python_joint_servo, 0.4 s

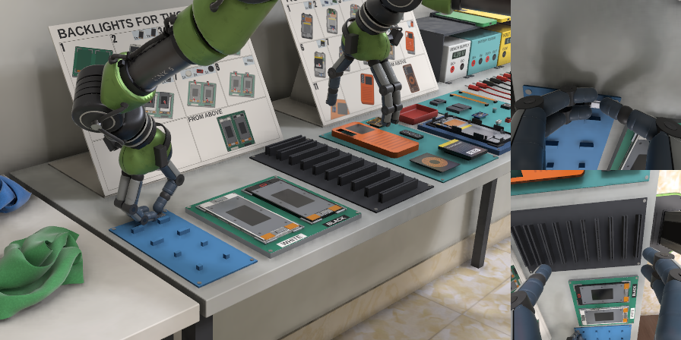R joints -23 -11 105 -17 -57 -152, 438 -97 939, 0 0 -100, -100 -1 0, 115, tips 0 -66 146, 12 65 147, -12 65 147. L joints 17 29 27 46 -74 58, 545 272 803, 1 -9 -100, 10 -99 9, 5, tips 0 13 129, 12 -7 130, -12 -11 130. Torso joints 812. Base. Camera -379 924 1366, 67 -63 -39, -68 -73 3
right.servo_j([-0.409, -0.188, 1.824, -0.305, -1.000, -2.659])
right.gripper.move(0.115)
right.move_thumb(0.000, -0.066, 0.146)
right.move_index(0.012, 0.065, 0.147)
right.move_middle(-0.012, 0.065, 0.147)
left.servo_j([0.301, 0.501, 0.478, 0.809, -1.291, 1.009])
left.gripper.move(0.005)
left.move_thumb(0.000, 0.013, 0.129)
left.move_index(0.012, -0.007, 0.130)
left.move_middle(-0.012, -0.011, 0.130)
torso.move(0.812)
base.move(0.000, 0.000, 0.000)

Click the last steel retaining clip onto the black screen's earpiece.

right.servo_j([-0.409, -0.189, 1.826, -0.305, -1.000, -2.659])
right.move_thumb(0.000, -0.067, 0.146)
right.move_index(0.012, 0.066, 0.147)
right.move_middle(-0.012, 0.066, 0.147)
left.servo_j([0.300, 0.454, 0.586, 0.798, -1.333, 1.056])
left.gripper.move(0.000)
left.move_thumb(0.000, 0.008, 0.127)
left.move_index(0.012, -0.006, 0.129)
left.move_middle(-0.012, -0.008, 0.129)
